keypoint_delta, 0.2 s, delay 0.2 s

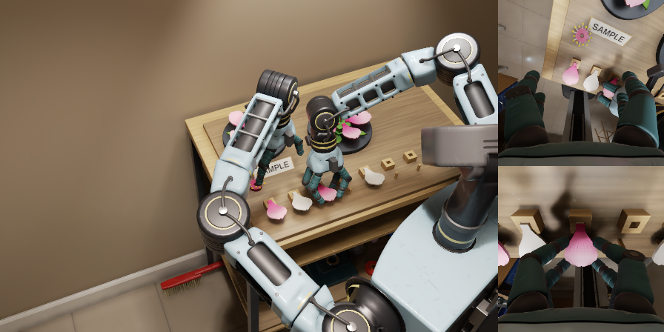R 179 1079 823, 11 95 -28, 93 0 38, 31, tips 19 -23 131, 19 24 131, -19 24 131, -19 -25 131. L 47 956 822, 0 100 0, 74 0 67, 112, tips 19 66 131, 19 -66 131, -19 -66 131, -19 66 131. Base. Camera 1132, -1 76 65, 100 1 0

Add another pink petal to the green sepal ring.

R507444513500501511476502491t500505499i500491498m500491498r500508498 L500500500 B500500500
